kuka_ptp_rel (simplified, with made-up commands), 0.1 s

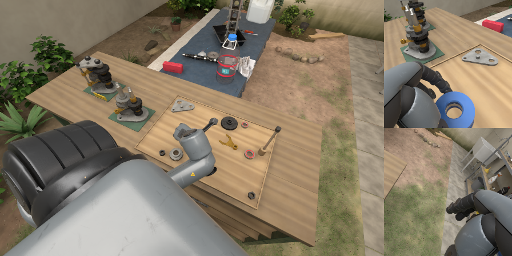R joints 5 135 -29 134 70 -17 62, 487 -380 331, 0 0 -100, 100 0 0, 96, tips 17 -13 122, 29 106 123, 6 107 125, -18 107 121. L joints -27 12 -22 127 -38 -89 119, 384 310 140, 45 -3 -89, 7 -100 6, 34, tips 15 -11 124, 26 -79 125, 6 -44 64, -13 -42 57. Torso joints 815. Base. Head 43 54. Camera 104 50 720, 43 40 -81, 68 -73 0

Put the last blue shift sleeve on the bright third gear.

R: PTP_REL {A1 -0.10, A2 -0.09, A3 0.11, A4 -0.06, A5 0.01, A6 -0.07, A7 -0.03}
L: PTP_REL {A1 1.88, A2 0.03, A3 3.43, A4 -0.09, A5 1.73, A6 -1.59, A7 -1.23}
L: GRIP(19.3)
L: SET_middle({middle_x 0.0, middle_y -1.0, middle_z -0.4})
L: SET_ring({ring_x -0.2, ring_y -1.0, ring_z -1.1})
